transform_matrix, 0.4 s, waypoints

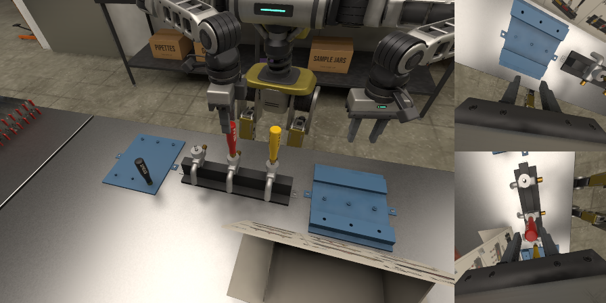R 484 10 1105, 0 0 -100, -98 -18 0, 38. L 378 313 1057, 1 0 -100, 29 -96 0, 40. Base. Camera 896 223 1498, -60 -33 -73, -40 91 -8
right matrix: 0.181 -0.984 0.000 0.484 -0.984 -0.181 0.002 0.010 -0.002 0.000 -1.000 1.105; gripper: 0.038
left matrix: 0.957 0.291 0.008 0.378 0.291 -0.957 -0.001 0.313 0.007 0.004 -1.000 1.057; gripper: 0.040
base: 0.000 0.000 0.000

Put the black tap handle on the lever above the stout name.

right matrix: 0.323 -0.946 0.001 0.501 -0.946 -0.323 0.002 -0.033 -0.002 -0.002 -1.000 1.117; gripper: 0.041
left matrix: 0.957 0.291 0.008 0.378 0.291 -0.957 -0.001 0.313 0.007 0.003 -1.000 1.057
